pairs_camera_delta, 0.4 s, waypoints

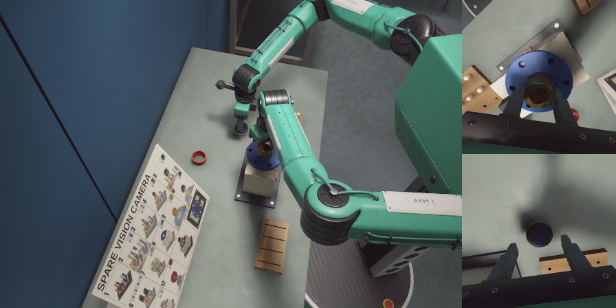R 41 -124 1334, -4 56 83, 22 -80 55, 68. L 108 -18 1139, -3 55 83, -86 42 -31, 41. Base. Camera 1115, 3 -55 -83

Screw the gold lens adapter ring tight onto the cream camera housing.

R: position x=+0 y=+0 z=+0 | L: position x=+1 y=+0 z=+3 rotation rx=-0.1 ry=+0.4 rz=+0.5 grip=+11 | base forward=+0 left=+0 turn_left=+0.0
